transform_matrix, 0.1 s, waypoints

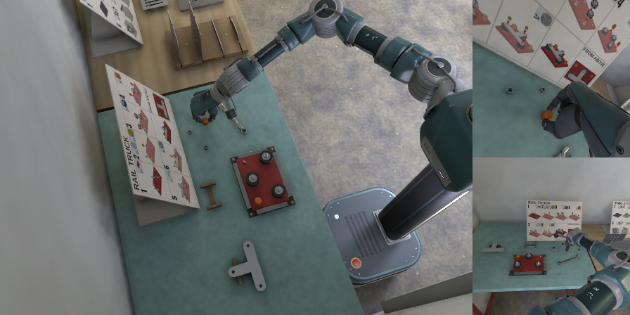R 631 -418 23, 0 -1 -100, 98 -20 0, 8, tips 15 28 124, 16 59 126, 6 44 71, -9 40 63, -21 39 57. Base. Camera 730 291 1245, -12 -40 -91, -96 29 0
matrix: 0.197 0.980 -0.004 0.631 0.980 -0.197 -0.005 -0.418 -0.006 -0.003 -1.000 0.023; gripper: 0.008; thumb: 0.015 0.028 0.124; index: 0.016 0.059 0.126; middle: 0.006 0.044 0.071; ring: -0.009 0.040 0.063; little: -0.021 0.039 0.057
base: 0.000 0.000 0.000

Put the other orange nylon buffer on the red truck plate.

matrix: 0.202 0.979 0.006 0.628 0.979 -0.202 -0.001 -0.410 0.000 0.006 -1.000 0.033; gripper: 0.000; thumb: 0.017 0.042 0.120; index: 0.018 0.046 0.121; middle: 0.006 0.044 0.069; ring: -0.010 0.041 0.061; little: -0.021 0.039 0.056
base: 0.000 -0.001 0.000
